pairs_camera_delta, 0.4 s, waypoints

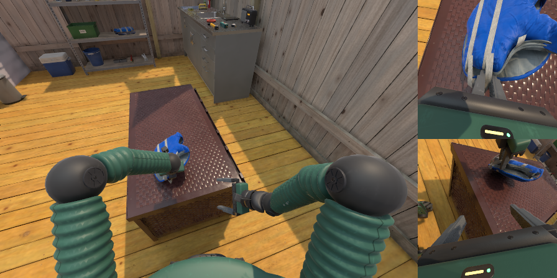R 53 248 736, -61 13 78, -2 -99 15, 110. L -195 171 847, -21 31 93, 96 -13 26, 12. Base. Camera 1354, 0 -70 -71

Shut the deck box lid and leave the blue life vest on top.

R: position x=+0 y=+0 z=-1 rotation rx=+0.0 ry=-0.1 rz=+0.0 | L: position x=+27 y=+26 z=+27 rotation rx=-3.0 ry=+0.1 rz=+0.0 grip=-12 | base forward=+0 left=+0 turn_left=+0.0
